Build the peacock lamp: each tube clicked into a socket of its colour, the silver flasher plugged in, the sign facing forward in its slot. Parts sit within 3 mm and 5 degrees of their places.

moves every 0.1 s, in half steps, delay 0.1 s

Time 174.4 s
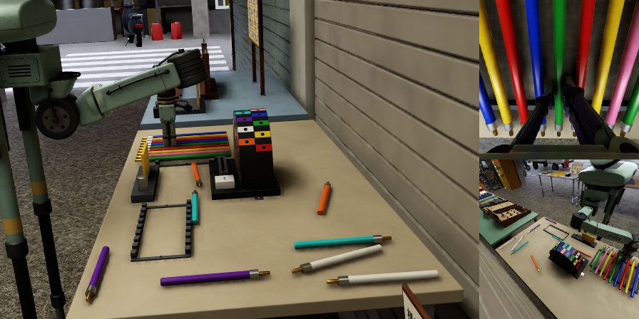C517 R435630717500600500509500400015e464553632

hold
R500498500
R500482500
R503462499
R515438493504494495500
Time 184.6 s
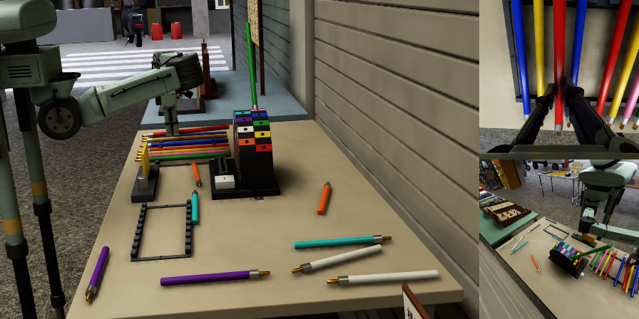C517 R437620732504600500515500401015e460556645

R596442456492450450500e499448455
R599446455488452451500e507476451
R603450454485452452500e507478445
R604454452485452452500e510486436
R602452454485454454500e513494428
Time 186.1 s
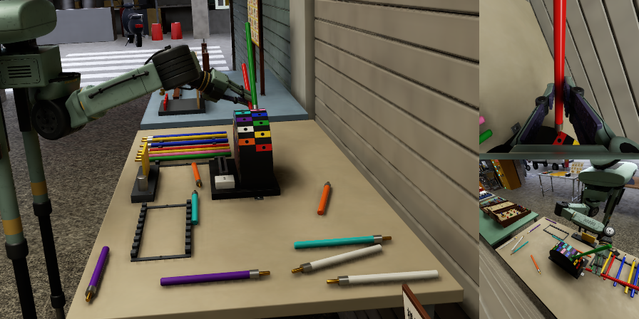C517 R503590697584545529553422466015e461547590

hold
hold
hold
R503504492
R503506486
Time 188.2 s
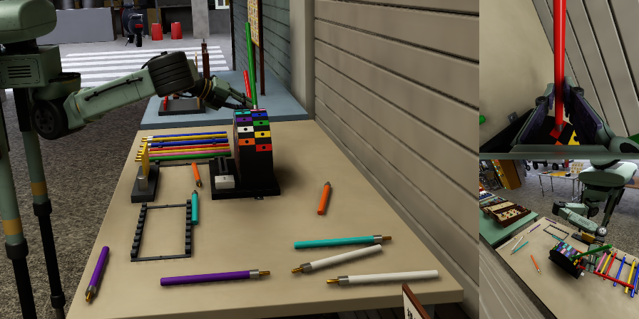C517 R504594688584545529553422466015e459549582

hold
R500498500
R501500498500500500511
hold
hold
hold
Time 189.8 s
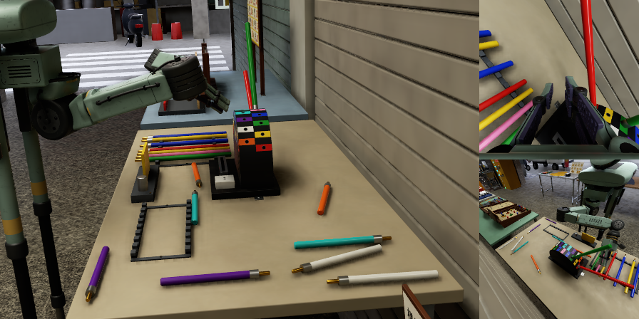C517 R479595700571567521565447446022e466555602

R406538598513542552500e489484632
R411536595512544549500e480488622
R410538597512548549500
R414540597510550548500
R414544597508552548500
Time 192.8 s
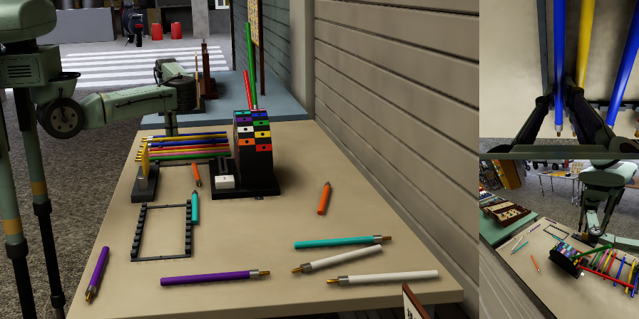C517 R432630751500600500509500400015e454576663

R503460499501500498500
R514436486507496492500
R530420470513492481500e524458456
R552410451524482468500
R563408436531474456500
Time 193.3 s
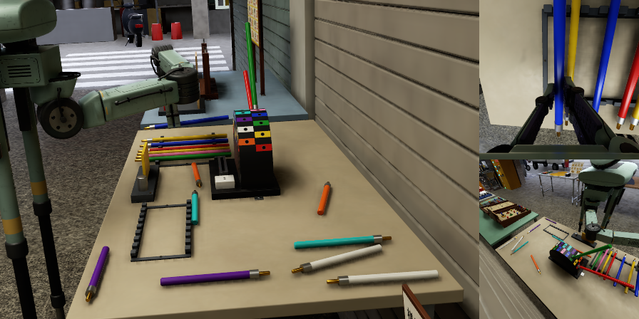C517 R436616746509599508514506401015e456569658

R566410424531470449500
R565414419529470449500
R564416415525470449500
R567418409523472449500
R565422407519476452500e501488348
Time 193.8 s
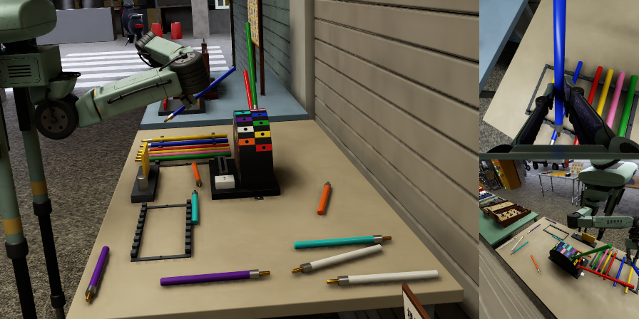C517 R453592726545580540546518413015e466555625

R564426404516478455500
R567430403513480458500
R567432401512482462500
R570434400508484465500
R571438398508486467500
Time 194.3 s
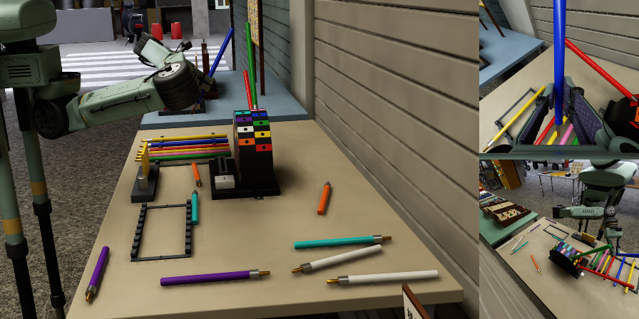C517 R470574700561552560567507426015e462556583

R572442398505486468500
R576446400504486470500
R580452401502488471500
R585456399502488471500e421556412
R589462400504488472500e428556429
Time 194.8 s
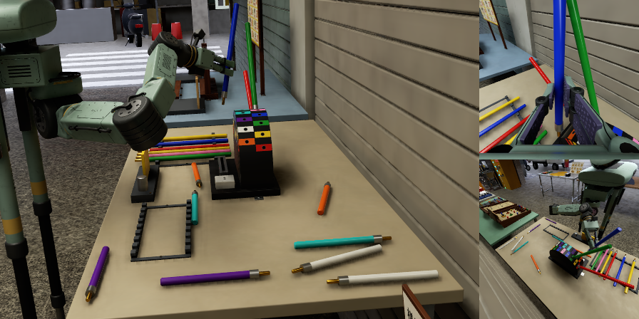C517 R490559674565533569575489435015e444571550

R586472408507492475500e438552448
R571488428506496483500e458546468
R547504453505498491500e474534482
R523516476e487524493
R508520488
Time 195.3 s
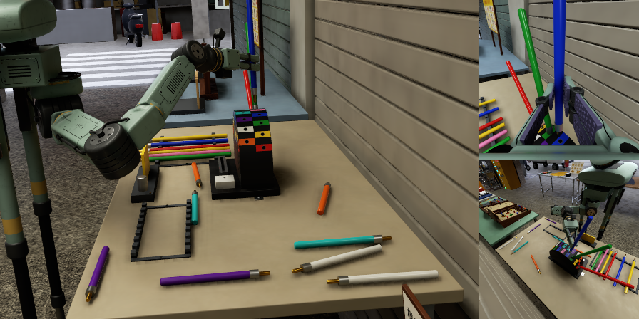C517 R507555655565519574576481438015e430583538

R501514498
hold
hold
hold
R499504497
R497510497
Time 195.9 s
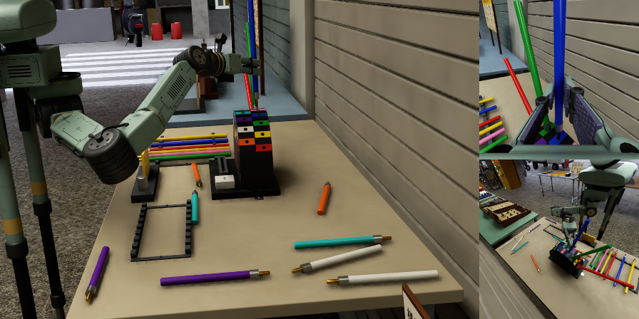C517 R508558655565519574576481438015e429585538

R498514495
R499516496
R502522494
R503530492
R501534490497500503500
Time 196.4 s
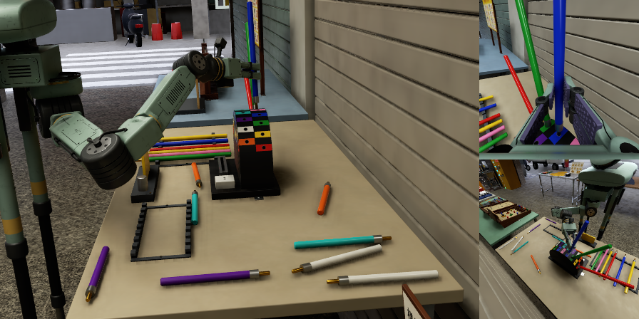C517 R507562654565519574576481438015e427588537

R503532491496502505500
R501512496497502503500
R501496503499500502500
R499492502500500500500
hold
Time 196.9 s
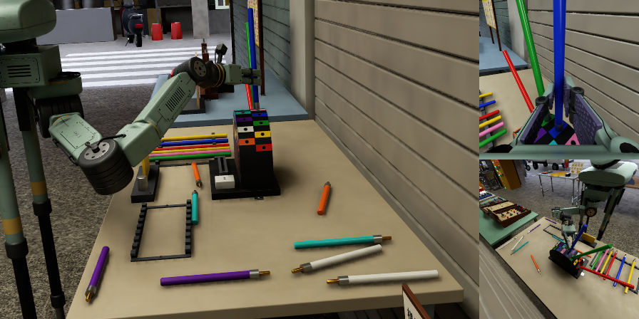C517 R507565653565520574576481438015e426591537

hold
R500496500
R501500498500500500511
hold
hold
R500502500500500500500
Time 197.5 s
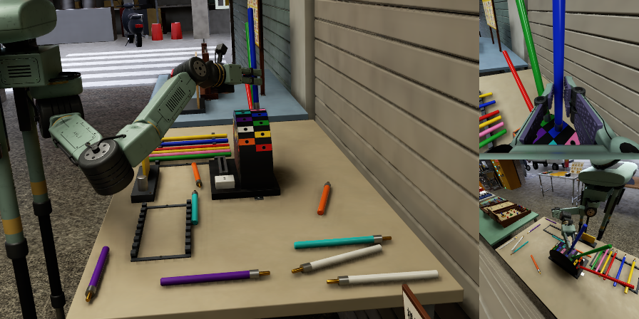C517 R508565652565519574576481438021e426591537

R496502499
R486498486
R478494471501502503500
R479494452502508513500
R487498440504516529500e460466475
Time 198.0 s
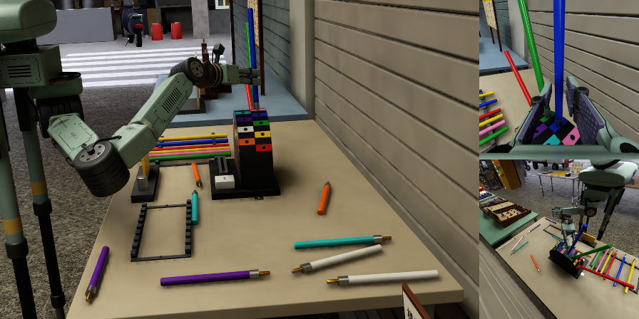C517 R505564650565519574576481438026e423591535

R506506434508526550500e473442480
R525514435510536561500
R540522436513546564500
R546528438514552560500
R553534436516556557500
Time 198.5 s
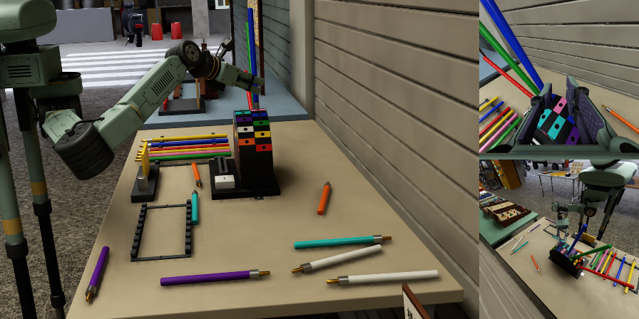C517 R508567633569543558557517420026e418578531

R558540434517558555500
R564546434517562553500
R565552436516564550500
R566558439517564548500
R566562441517564547500
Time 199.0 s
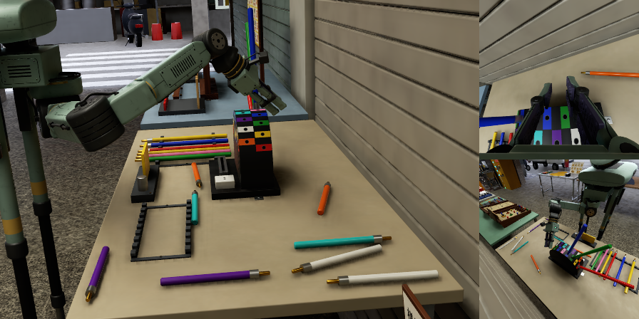C517 R523577616564570531495544410026e425565536

R566566445517566547500
R562568450515566546500
R557568454512566545500
R552570457509568546500
R545570463505568544500
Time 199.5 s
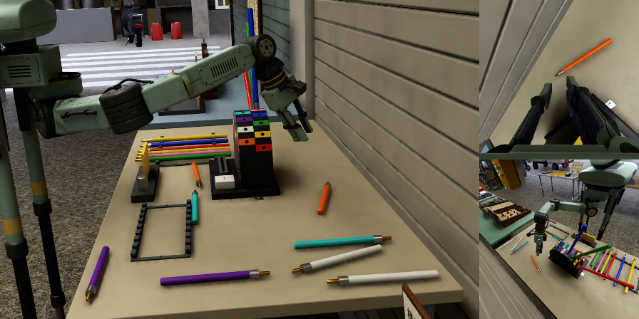C517 R540594602542590511431540440026e440561548

R541570468504570542500
R533568474502570537500
R528570476501572534500
R519572481501564526500
R513572488502552518500
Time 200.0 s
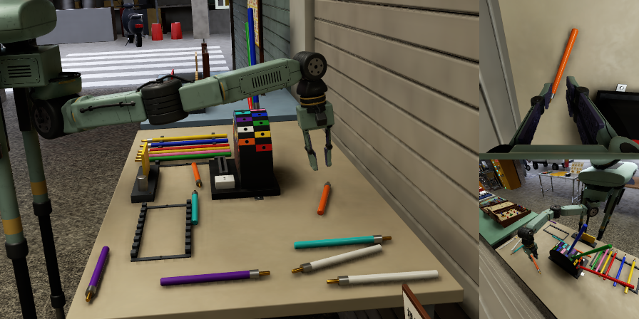C517 R549612594509600500400509498026e458563570

R507556492501530509500
R503538497501512503500
R501518498
hold
hold
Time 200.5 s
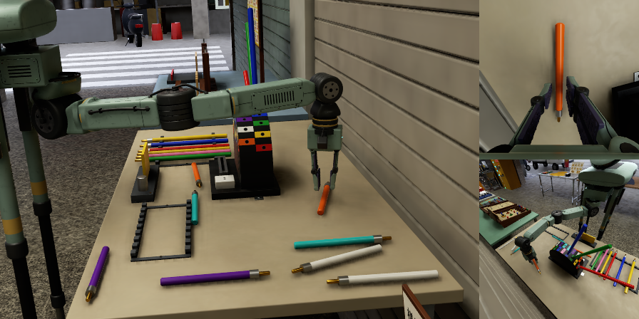C517 R551624592500600500403500523026e462570578

hold
R501510503
R501520503498500499500
R501532503
R500532500
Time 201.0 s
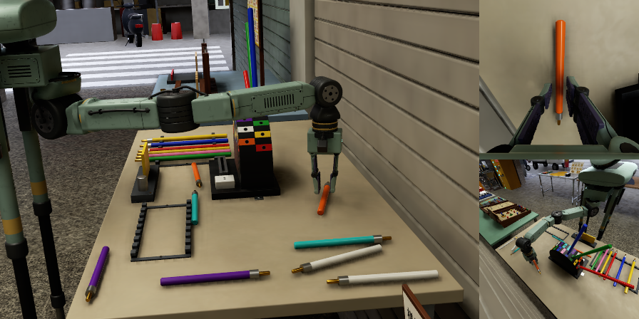C517 R551627592500600500403500522026e462571578

R500524500
R500514500500502500474
hold
hold
hold
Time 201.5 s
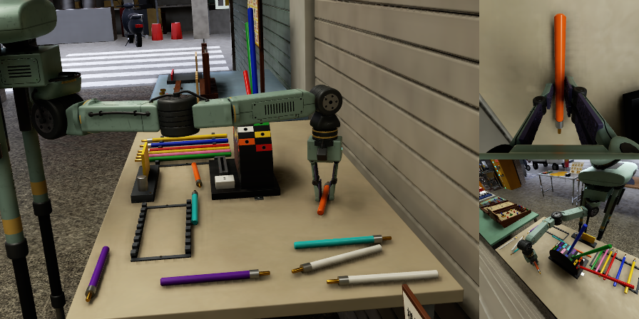C517 R551632592500600500403500523017e462573577

hold
hold
hold
hold
R500496500
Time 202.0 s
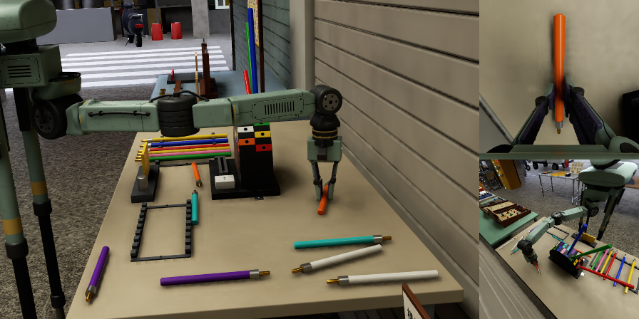C517 R551632592500600500403500523015e462573577

R500480500
R498458499500498500500
R488422498503494497500
R476394496506488494500
R457376495512472490500
